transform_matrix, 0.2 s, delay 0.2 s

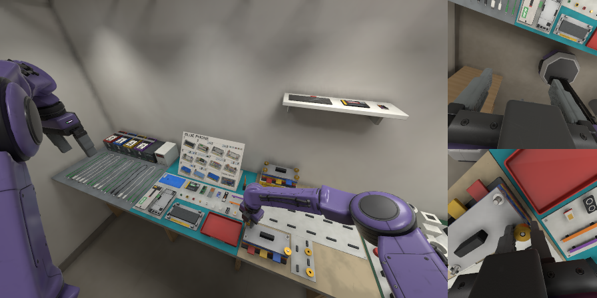R 502 -23 74, 0 0 -100, 54 84 0, 27. L 415 568 468, 0 0 -100, 0 -100 0, 94. Base. Camera 135 18 766, 78 17 -60, 21 -98 0
right matrix: -0.843 0.538 -0.001 0.502 0.538 0.843 0.000 -0.023 0.001 -0.001 -1.000 0.074; gripper: 0.027
left matrix: 1.000 0.000 0.000 0.415 0.000 -1.000 0.000 0.568 0.000 0.000 -1.000 0.468; gripper: 0.094
base: 0.000 0.000 0.000

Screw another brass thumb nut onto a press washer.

right matrix: 0.103 0.995 0.000 0.502 0.995 -0.103 0.002 -0.023 0.002 -0.001 -1.000 0.073; gripper: 0.017
left matrix: 1.000 0.001 0.001 0.416 0.001 -1.000 0.000 0.569 0.001 0.000 -1.000 0.468
